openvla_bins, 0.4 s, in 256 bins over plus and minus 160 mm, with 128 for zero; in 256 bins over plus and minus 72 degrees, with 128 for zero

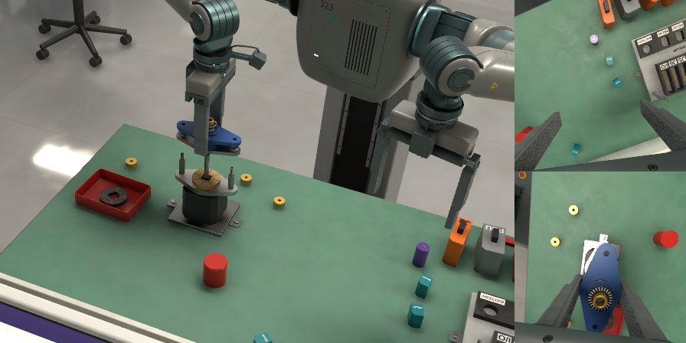R -96 -63 1458, -8 78 62, -35 56 -75, 58. L 257 50 1243, -8 78 62, 83 40 -40, 128. Camera 1051, 8 -78 -62

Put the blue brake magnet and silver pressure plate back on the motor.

127 134 133 128 128 128 97 128 128 128 128 128 128 255
